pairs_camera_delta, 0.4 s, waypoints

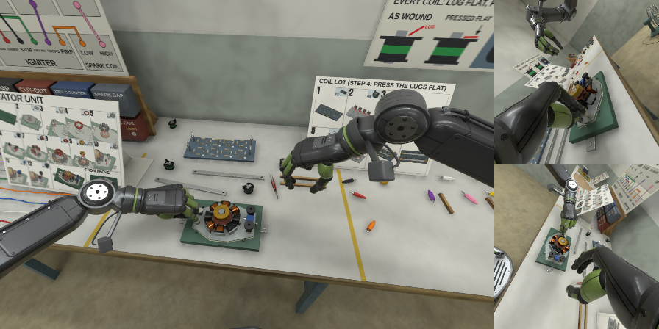R 123 46 485, -1 69 72, -94 -26 23, 33, tips 15 23 124, 23 71 125, 6 71 125, -10 41 66, -21 39 60. L -147 138 594, 42 45 79, -90 32 30, 0, tips 16 -47 123, 24 -51 126, 6 -48 124, -10 -42 59, -21 -41 54. Base. Head -6 46. Camera 1377, 0 -70 -72

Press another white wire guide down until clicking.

R: position x=+0 y=+0 z=+0 grip=+1 thumb thumb_x=-1 thumb_y=+0 thumb_z=+0 index index_x=+0 index_y=+1 index_z=+0 middle middle_x=+0 middle_y=+0 middle_z=+0 ring ring_x=+0 ring_y=+0 ring_z=+0 little little_x=+0 little_y=+0 little_z=+0 | L: position x=-1 y=+6 z=+6 rotation rx=-0.1 ry=-0.1 rz=+0.1 thumb thumb_x=+0 thumb_y=-4 thumb_z=-1 index index_x=-2 index_y=+5 index_z=-2 middle middle_x=+0 middle_y=+1 middle_z=-1 ring ring_x=-1 ring_y=+0 ring_z=-1 little little_x=+0 little_y=+0 little_z=-1 | base forward=+0 left=+0 turn_left=+0.0 | head pan=+0.0 tilt=+0.1
